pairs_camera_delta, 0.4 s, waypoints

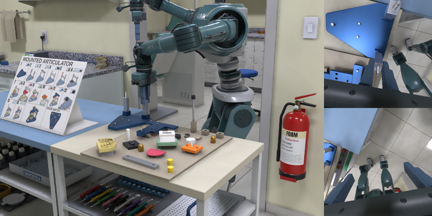R -119 -346 1799, 2 96 26, -8 -26 96, 110. L -70 -31 1533, 2 97 26, 58 -22 79, 17. Base. Camera 1332, -2 -96 -26

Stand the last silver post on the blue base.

R: position x=+0 y=+0 z=+0 | L: position x=+0 y=+1 z=+0 grip=+10
